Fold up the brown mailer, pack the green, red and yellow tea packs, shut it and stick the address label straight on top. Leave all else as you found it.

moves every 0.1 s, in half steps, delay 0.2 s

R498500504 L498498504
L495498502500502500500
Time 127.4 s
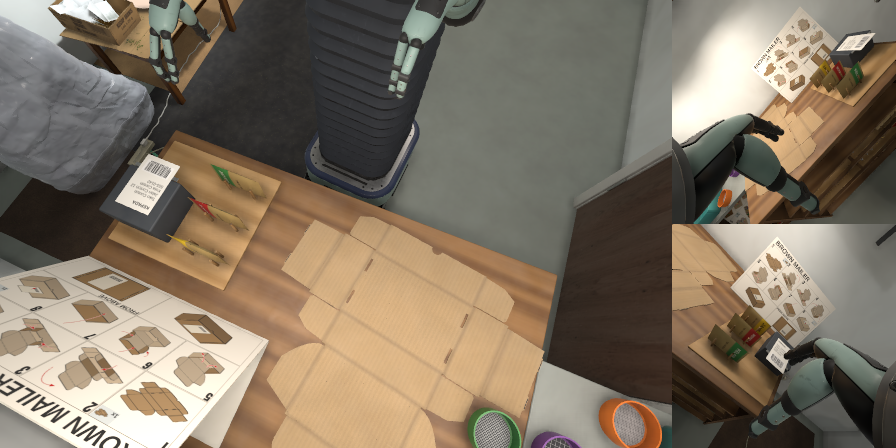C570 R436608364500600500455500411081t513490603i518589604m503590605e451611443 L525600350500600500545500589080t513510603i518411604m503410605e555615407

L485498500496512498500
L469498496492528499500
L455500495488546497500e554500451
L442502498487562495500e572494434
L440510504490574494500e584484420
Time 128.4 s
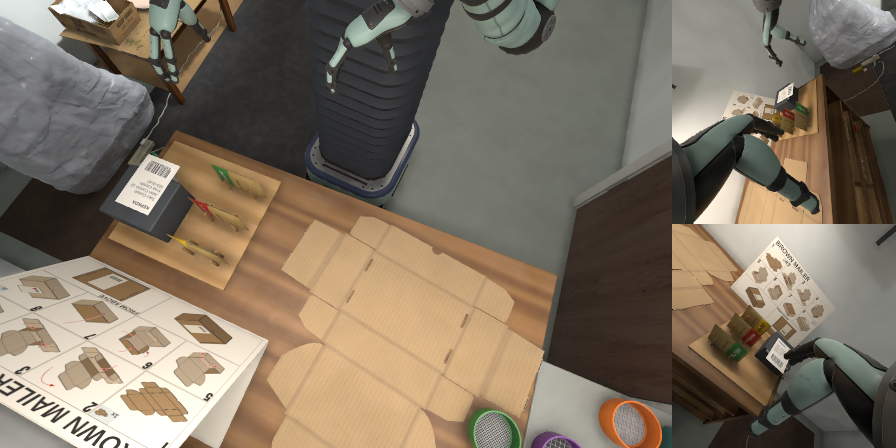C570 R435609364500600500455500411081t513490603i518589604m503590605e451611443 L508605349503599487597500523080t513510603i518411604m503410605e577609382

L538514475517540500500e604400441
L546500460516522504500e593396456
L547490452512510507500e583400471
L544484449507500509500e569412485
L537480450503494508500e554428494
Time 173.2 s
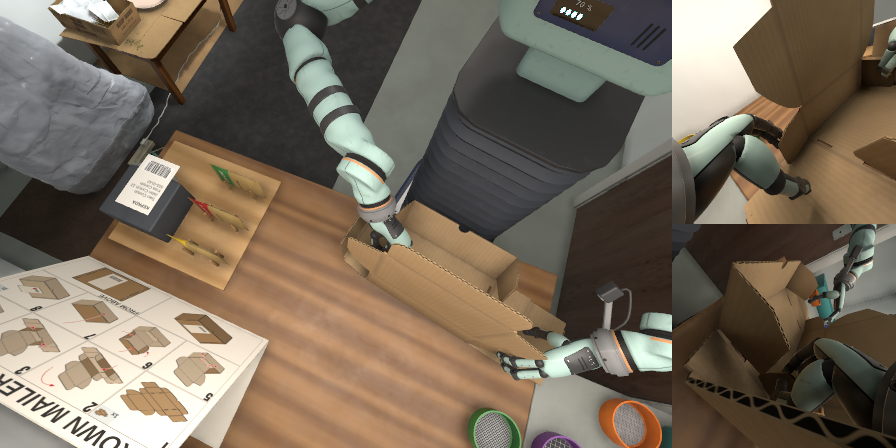C570 R521660291477592469580500440000t514532589i516544590m506539551e482606382 L577656252467591525578511561056t513495605i518425605m504427605e677594265

R496522500 L490500550480500485500i500502500
R496516500 L484500545482500486500
R496512500 L479500537487502490500i500503500
L480498529491502494500
R497516501 L484498519
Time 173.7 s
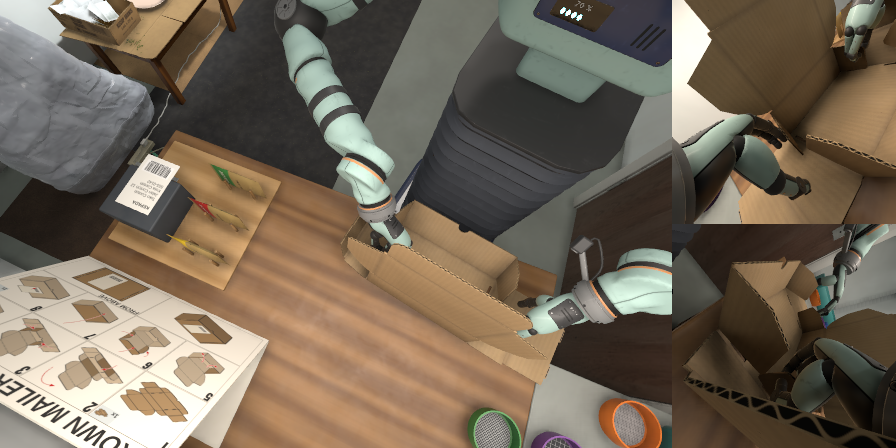C570 R521660291477592469580500440000t514532589i516544590m505538551e482606382 L576657263478597507579513560056t513495605i517425605m504427605e677606272

R497522501 Li502500500
R498524499 L518498499506500502500t500503500i502496500m500497500
R497524501 L567494480519494508500i503494500
L607494466529490514500t500504500i502494500m500496500
L624498466532488517500t500503500i501496500m500497500
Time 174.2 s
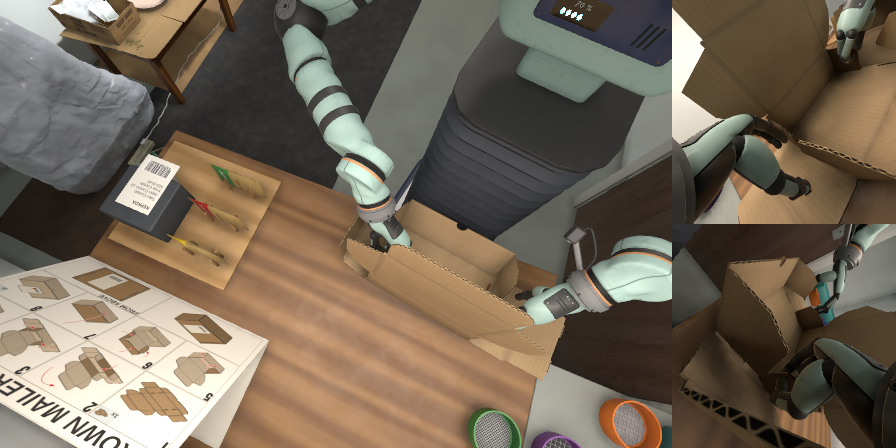C570 R520660290477592469580499440000t514532589i516544590m506538551e482606382 L577656266479597506578513561057t513496605i517426605m504425605e676608273

L622508472531486519500i500498500
R497524501 L611516476532488517500
L586530479530490516500m500499500
L549548481523490513500
L520550489514494508500
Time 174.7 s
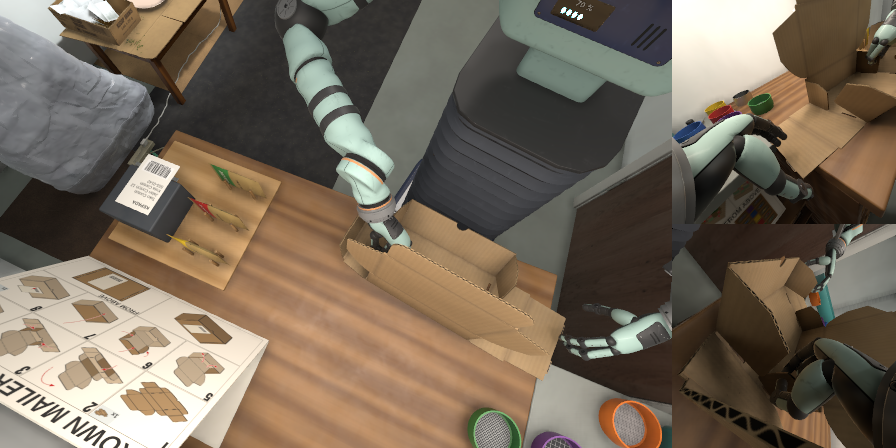C570 R520660290477592469580500440000t514532589i516544590m505538551e482606382 L608658259462587530570506572065t513500605i518422605m504422605e699584278

L506526496507498503500
L501504498503500499500
L498498499
hold
hold
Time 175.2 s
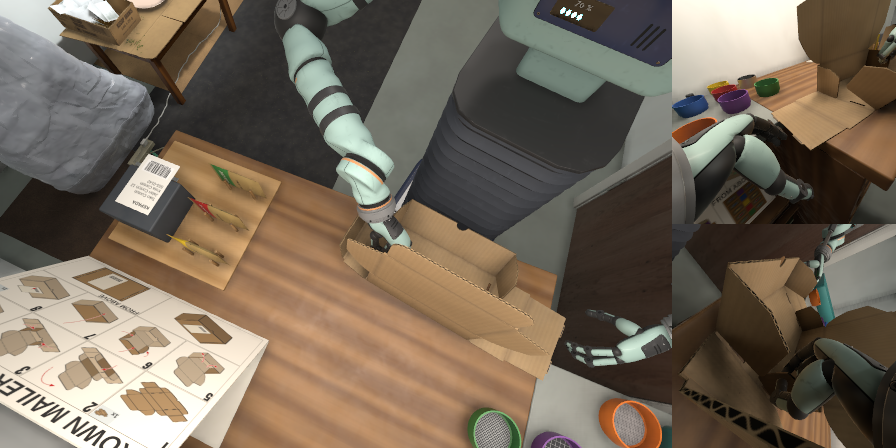C570 R520660290477592469580500440000t514532589i516544590m505538551e482606382 L613666257456582536567503575065t513500605i518422605m504421605e697580275

hold
L494500498
L493502497
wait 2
L496508505
L493516512
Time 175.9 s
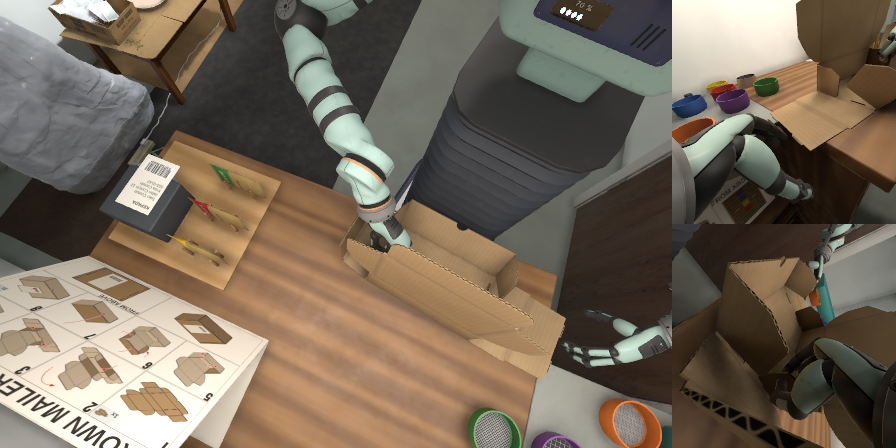C570 R520660290477592469580500440000t514532589i516544590m505538551e482606382 L612666257456582536567503574065t513500605i518422605m504421605e696581274

L486512514
L480500513
L482478512499496502500
L485456511497490503500
L480434513491488501500
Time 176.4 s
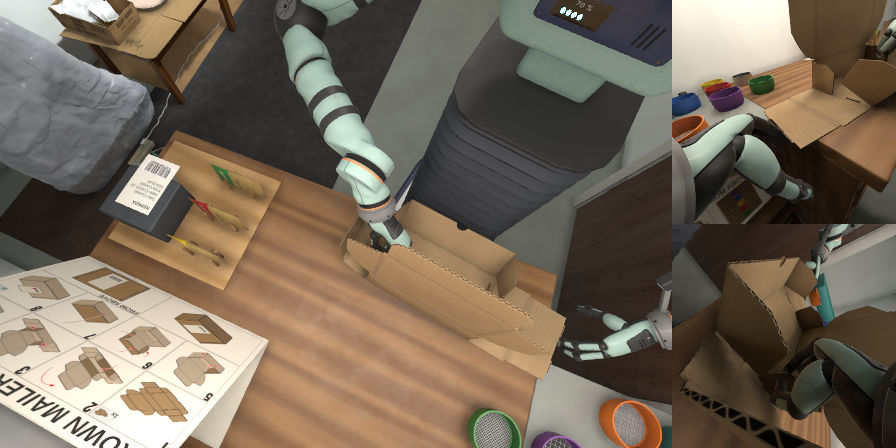C570 R521660290477592469580500440000t514532589i516544590m505538551e482606382 L609669260456582536567502575066t513500605i518422605m504421605e697586277

L470418520486488498500e533532557
L454416533477484497500e517566565
L437422544468476498500e488612577
L425436552458468496500
L414452558454464492500i502501501
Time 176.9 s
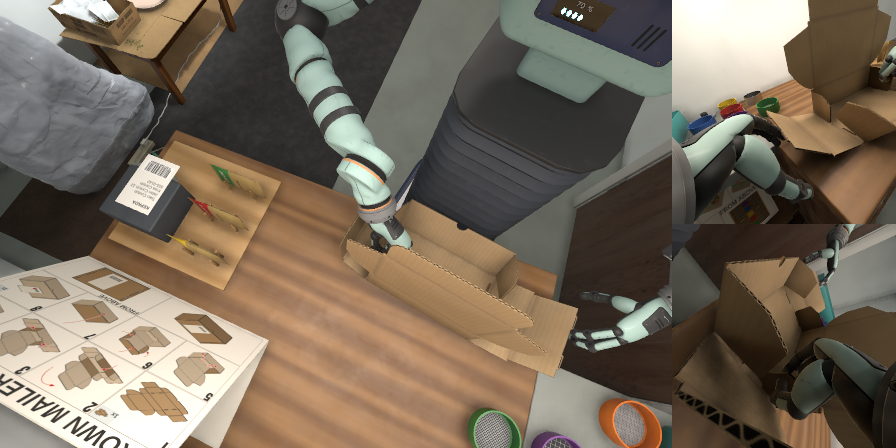C570 R521660290477592469580500440000t514532589i516544590m505538551e482606381 L603651264453585522558511581066t513500605i517421605m504421605e705597291

L409468565454464486500
L411482570456464482500e340622601
L422494565464472481500e366574581
L435502560474482483500i500502500e399540558
L453512548487492490500i500503500
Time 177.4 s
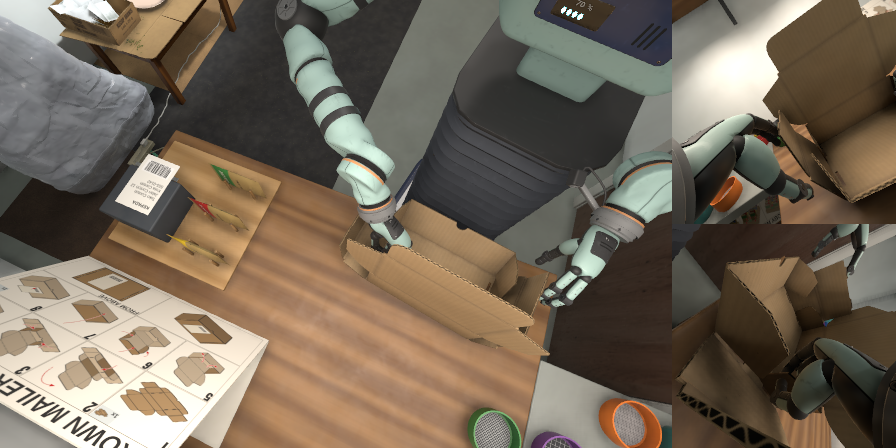C570 R521660290477592469580500440000t514532589i516544590m505539551e482606381 L584641277460589477535538586066t513500605i518420606m504421605e676637318

L470522536
L492524514
L513524494i501505501
L526524483498500499500i501507501
L530522480494496500500i500508501
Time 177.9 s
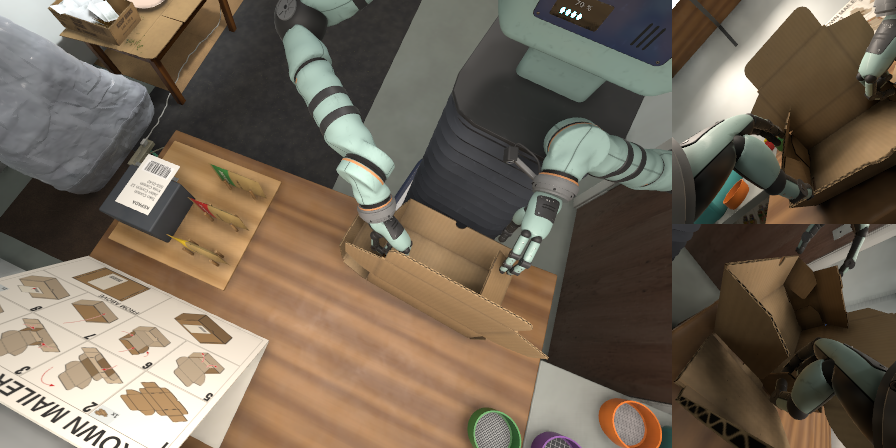C570 R521660290477592469580500440000t514532589i516544590m505539551e482606381 L572645289473587458529549582068t513500605i518418605m504421605e662642327

L517516485
L505508493498500499500i500506501
hold
hold
L485500483503498499500e482504486
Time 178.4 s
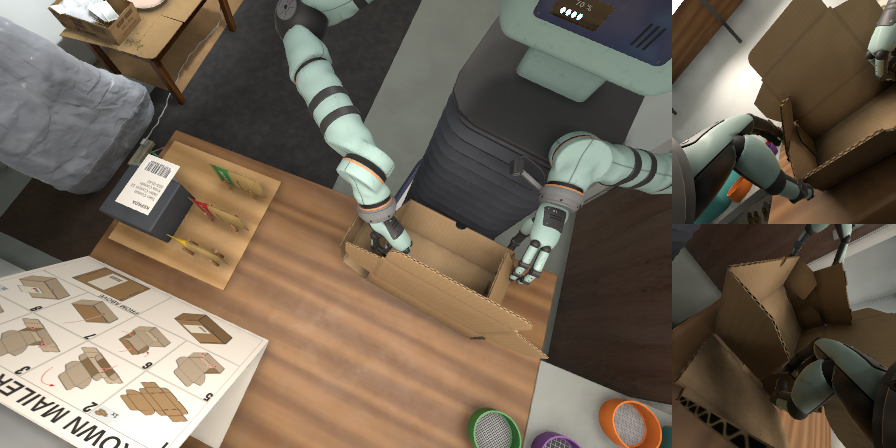C570 R521660290477592469580500440000t514532589i516544590m505539551e482606381 L578649286473585455527552581066t513500605i518422605m504421605e669640326

L472500469i500504500
L469500466501498498500i501502500
R496520500 L472502467500500494500i502500500
R498510499 L479498478509508484500i502499500
R499498497 L486496492518514477500i503499500
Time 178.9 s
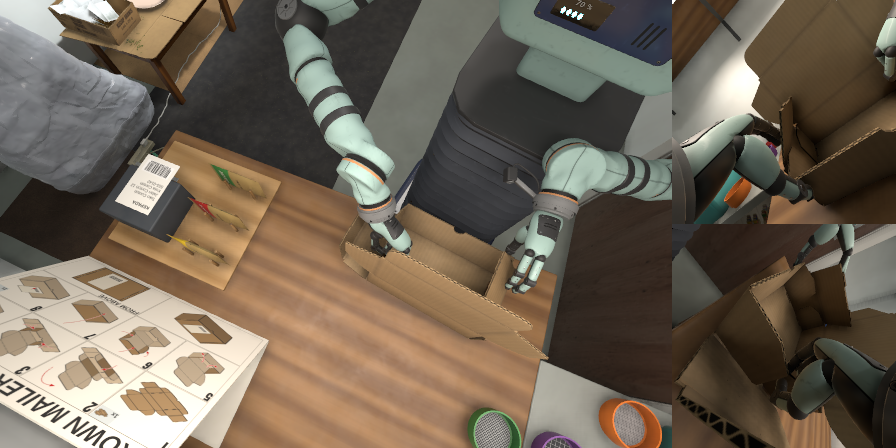C570 R521660290477592469580500440000t514532589i516544590m505539551e482606381 L574649281475585454526552582065t512501604i516425605m504421605e664641323

R500496496 L490498498513510484500t501498500
L496498500505506493500
Li503503501
hold
L499500502503502499500
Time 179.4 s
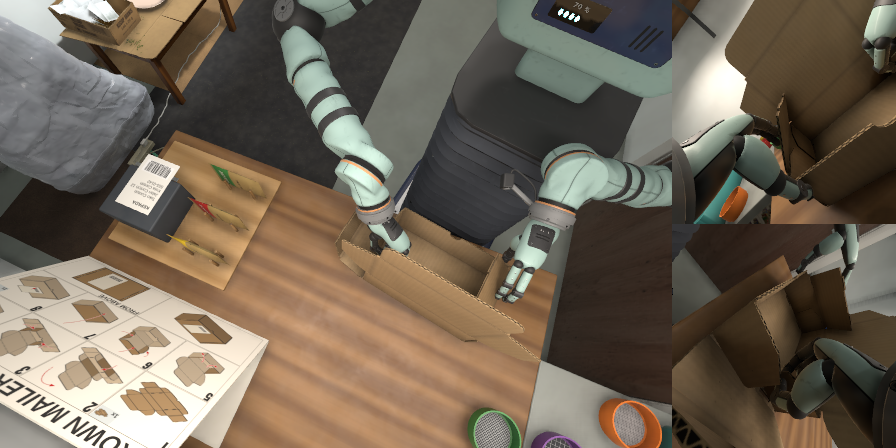C570 R520659290477593470580500440000t515532590i516544591m505538552e482606381 L571648279483591462537541583067t513500604i517421605m504421605e658642321

R500496500 L491504496506506491500e484500485
R498494499 L482506491509510484500e473500476
L483512493502508479500
L487518499493504480500i503505501
L493522501491504485500
